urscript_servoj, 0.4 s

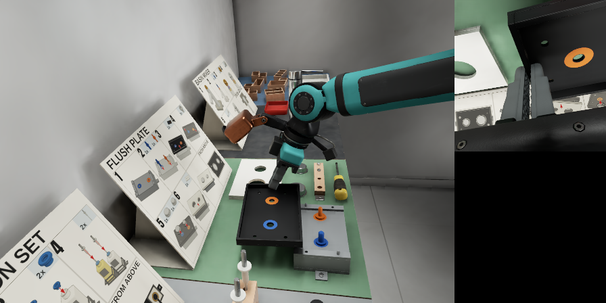R joints 46 6 101 15 52 -35, 603 -492 101, 40 -12 -91, 30 95 0, 4. Camera 772 187 552, -8 -89 -45, -98 15 -10
servoj([0.7979, 0.1083, 1.7624, 0.2552, 0.9035, -0.6172])
rq_move(245)

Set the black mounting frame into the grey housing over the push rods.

servoj([0.8738, -0.0462, 1.9182, 0.2613, 0.9086, -0.6370])
rq_move(254)
